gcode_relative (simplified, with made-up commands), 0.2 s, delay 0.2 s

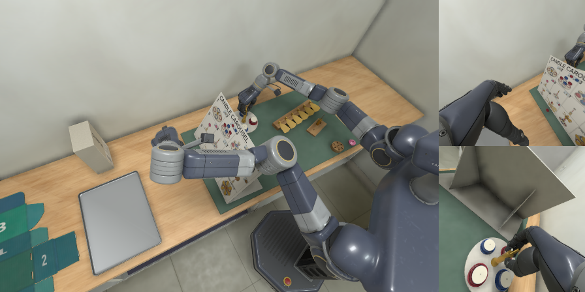R 665 -185 110, 0 1 -100, 31 95 0, 8, tips 15 34 124, 25 58 125, 6 55 124, -10 43 56, -22 41 51. L 601 290 388, 2 -23 -97, -93 35 -10, 96, tips 15 12 123, 21 -106 124, 4 -106 125, -13 -107 122, -28 -104 102. Base. Camera 297 474 981, 32 -40 -86, -74 -67 4

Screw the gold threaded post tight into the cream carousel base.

T1 G91 G1 X-0.3 Y0.3 Z-5.1 A0.0 B0.0 C0.0 S0.0
